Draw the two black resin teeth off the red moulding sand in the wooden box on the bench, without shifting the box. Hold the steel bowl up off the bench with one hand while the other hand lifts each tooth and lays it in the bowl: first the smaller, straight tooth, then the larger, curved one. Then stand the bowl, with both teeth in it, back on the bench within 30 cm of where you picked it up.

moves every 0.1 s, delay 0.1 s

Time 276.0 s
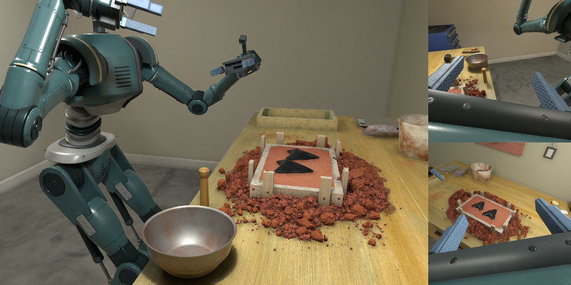C517 R469494462594529519528466410110e403541414 L511528541455507411415526546110e484570617

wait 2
L502501498500499500500
L504502495501498499500
L506503492502496498500
L509503490502494497500
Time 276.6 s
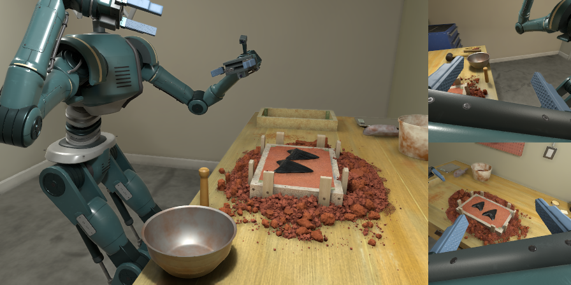C517 R469494462594529519528466410110e403541414 L512529539456509410414527544110e484570617

L512504488502493496500
L515505485502491495500
L519507483503489493500
L521507482504488492500
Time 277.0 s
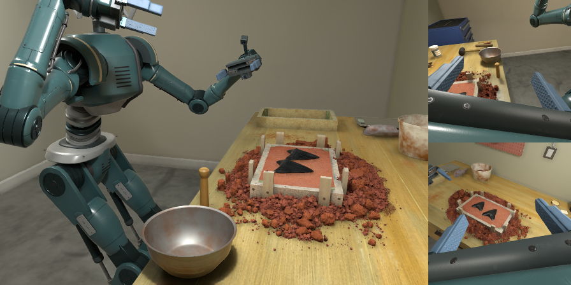C517 R469494462594529519528466410110e403541414 L518531534468514406412531535110e485569616

L524506481504487491500
L527506481503486489500
L530505481503485486500
L532503482504484484500
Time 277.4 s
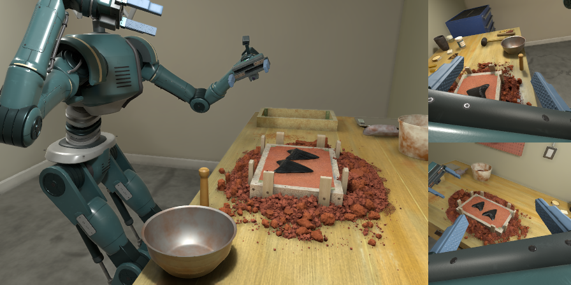C517 R469494462594529519528466410110e403541414 L530534525493523403413545518110e487566613

L533500483504483482500
L535496485503483480500
L535492486503483477500
L535487487503483474500
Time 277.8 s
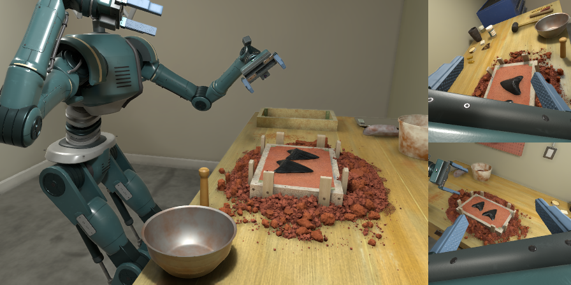C517 R469494462594529519528466410110e403541414 L545532518524526406427569501110e489564610

L533481489503483471500
L530474492502484468500
L526467493502485464500e504493494
L522460496503485460500e505492496
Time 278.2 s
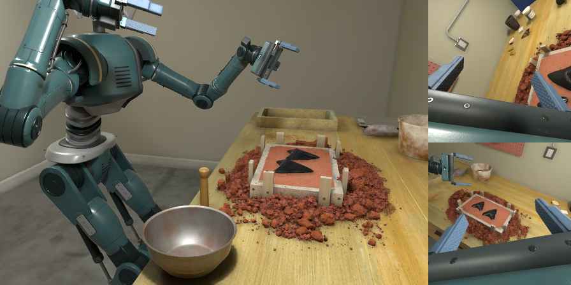C517 R469494462594529519528466410110e403541414 L558522514554511416467594492110e491561606

L516454499504486455500e504492497
L509450502505487450500e503494498
L501447507508487445500e503494502
L492450510512486440500e502496505
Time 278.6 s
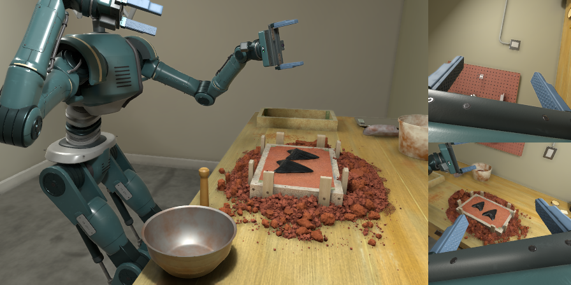C517 R469494462594529519528466410110e403541414 L563504514564479426530595498110e492558606

L483454511515484438500e502494508
L476462508518483438500
L469471501521483439500
L467482494522484442500
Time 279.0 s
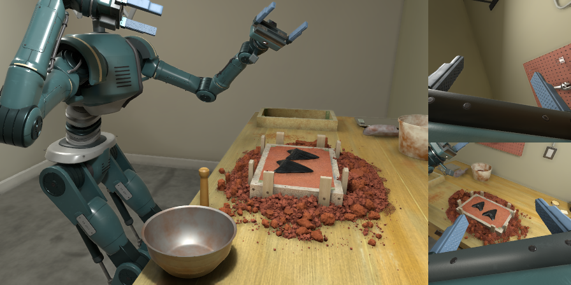C517 R469494462594529519528466410110e403541414 L553484518541444428591521535110e494554610

L465491488523486446500
L465501483523488449500e505484508
L466510480524491451500e504486505
L469521477525492453500e504486504
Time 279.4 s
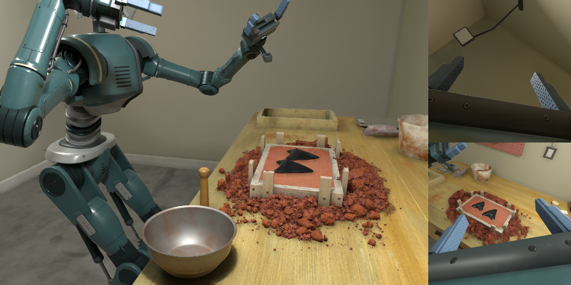C517 R469494462594529519528466410110e403541414 L538484511512452413568440543110e496547613

L473530478526494455500e504484505
L476538479527496457500e504484504
L482544483528497460500e503485504
L489549487528498462500e503485503
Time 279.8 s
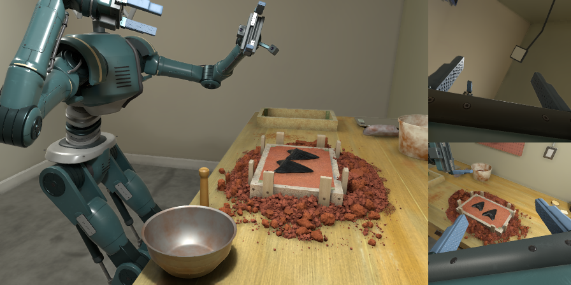C517 R469494462594529519528466410110e403541414 L529497502499482402519403518110e497542615

L496550493528499465500e503485502
L501550498528499468500e502486503
L507548504527499470500e502486502
L512544509527498472500e502486501
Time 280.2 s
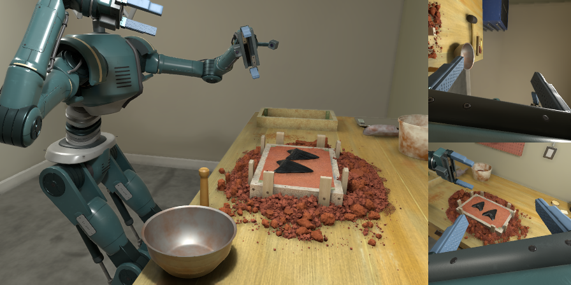C517 R469494462594529519528466410110e403541414 L527518500502524403470407477110e498537616

L517540513526497474500e501489502
L519533516524497476500e501488502
L521527518523497478500e501490500
L521522520521497480500e501490500
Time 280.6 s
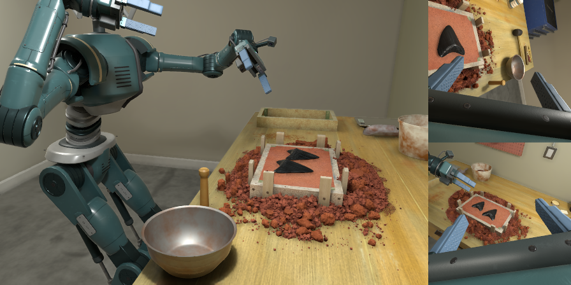C517 R469494462594529519528466410110e403541414 L535534506520554418442439445110e499531617

L521517520519496482500e501490500
L521513521517496484500e500493502
L519509519515496486500e500494501
L517507518514496488500e500493501
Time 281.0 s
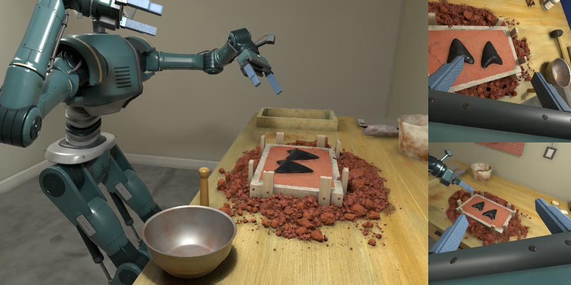C517 R469494462594529519528466410110e403541414 L543541515540566437434473430110e499528617

L514504516512497490500e500494501
L512501513509498491500e500495501
L509500510507498493500e500497500
L506500508505498495500
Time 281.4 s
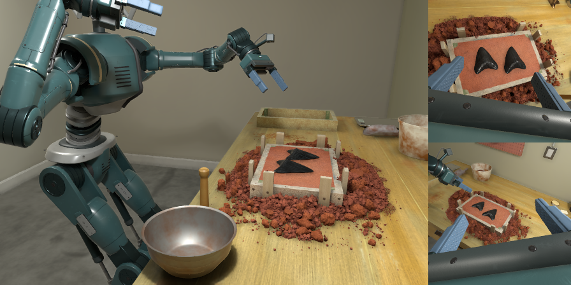C517 R469494462594529519528466410110e403541414 L550542522553569451435496424110e499525618

L504500504503499497500
hold
hold
L500500500
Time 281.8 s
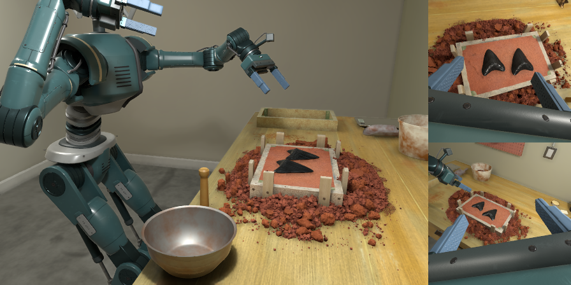C517 R469494462594529519528466410110e403541414 L551542523555569453436500424110e499525618

hold
R500500500500500500497
R503502499
R506505497501501501495
R510511491503503502500
R513517485505504503493
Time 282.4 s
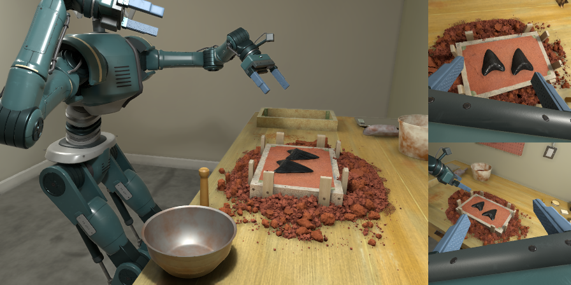C517 R470495462594530518528467410102e403542415 L551542523555569453436500424110e499525618

R515524478507505504500
R515531471508506505494
R512536466508507505500
R507539462509507505494
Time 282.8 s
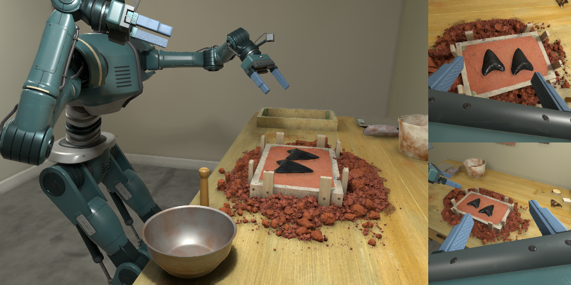C517 R476505453593533515523477405089e406554419 L551542523555569453436500424110e499525618

R503539459509507505500
R501539458509507506494
R499539459508508506500
R498539459509508506493
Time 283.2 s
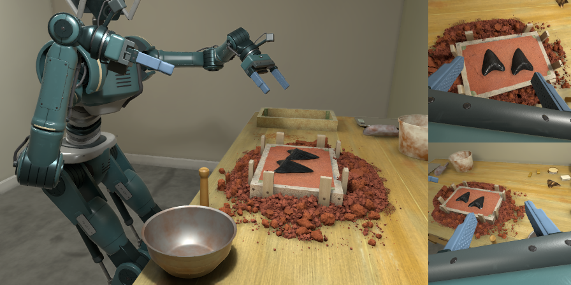C517 R478522436592539510515491401077e405571429 L551542523555569453436500424110e499525618

R497538459509508506500
R496539458509507506494
R495539458509507506500
R495539458509508506494
